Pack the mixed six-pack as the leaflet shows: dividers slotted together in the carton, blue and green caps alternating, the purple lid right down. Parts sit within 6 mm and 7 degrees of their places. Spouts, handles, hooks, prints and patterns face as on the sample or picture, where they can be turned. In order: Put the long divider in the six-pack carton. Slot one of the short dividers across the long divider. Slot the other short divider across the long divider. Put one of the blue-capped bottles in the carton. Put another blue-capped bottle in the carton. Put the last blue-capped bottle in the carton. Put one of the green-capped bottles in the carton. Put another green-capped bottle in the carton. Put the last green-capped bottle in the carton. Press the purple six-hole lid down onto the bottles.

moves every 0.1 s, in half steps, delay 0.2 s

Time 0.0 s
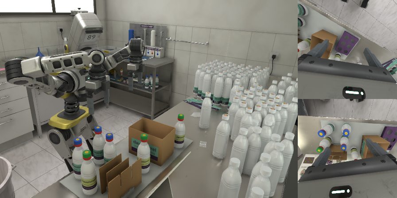C523 R451604461500600500534500594110e382563448 L486602528500600500534500594110e485560600

hold
R500494500 L500494500
R500480500e500482500 L500480500e500482500
R500464500e500464500 L500464500e500464500
R500454500e500456500 L500454500e500456500
R500454500e499456502 L500454500e498456499
R500458500e500458500 L500458500e500458500
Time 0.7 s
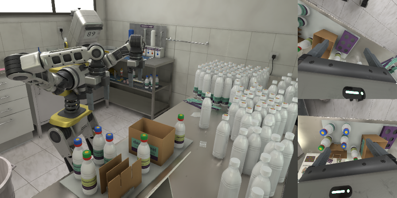C523 R451598461500600500535500594110e382559448 L486596529500600500534500594110e485556600

R500470500e499464497 L500470500e504462501
R500488500 L500488500
hold
hold
hold
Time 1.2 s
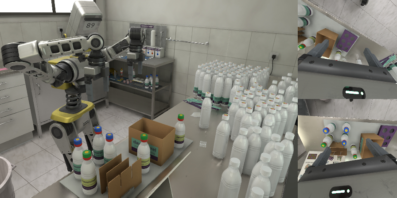C523 R451590461500600500534500594110e382549448 L486589529500600500534500594110e485546600

hold
B500500499
B503500493
B509500480
R501500498 L501500498 B516500466
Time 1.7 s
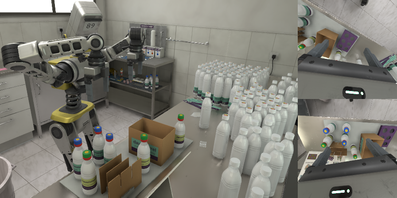C523 R451590460500600500535500594110e382549448 L486589528500600500534500594110e485546600

B522499454
R499502497 B527498443
L499500497 B530498435
B532498430
B533498428
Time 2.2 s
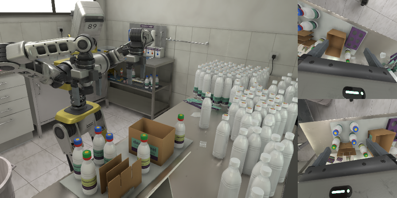C523 R442590448500600500550500587110e373549447 L488588509500600500550500587110e497546582

B533498429
B532498432
B529498438
B524499447
B519499458
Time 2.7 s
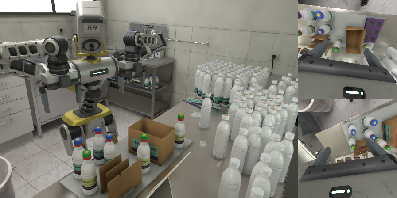C523 R424590430500600500571500570110e357549449 L484589477500600500571500570110e512546545

B513499471
R502498501 B507500485
L501500503
hold
hold
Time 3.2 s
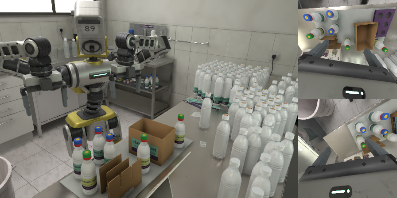C523 R414590424500600500579500561110e349549451 L479589463500600500579500561110e516546524

hold
hold
hold
hold
L501500496498500499500
L504502489494500498500
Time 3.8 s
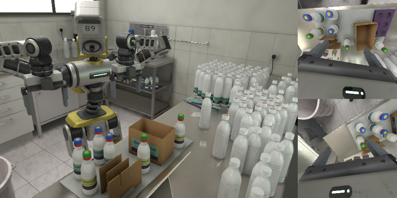C523 R415590425500600500579500561110e349549451 L480589464500600500579500562110e517546525

L508504480491500496500
L511506468484500496500
L516506455477502493500
L522504444471502491500
L525500437468504489500
